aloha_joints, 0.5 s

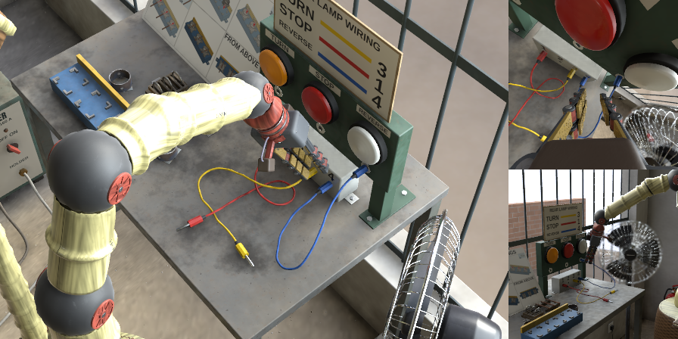R joints -26 3 8 112 -28 39 1, 579 171 1021, 45 -11 -89, 60 -69 40, 29. Torso joints 91. Camera -30 -650 2345, 30 52 -80, 86 -51 0
[-0.446, 0.052, 0.139, 1.948, -0.496, 0.676, 0.016, 0.22, 0.091]

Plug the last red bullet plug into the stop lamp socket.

[-0.342, -0.044, 0.143, 2.107, 0.045, 0.456, -0.985, 0.22, 0.091]
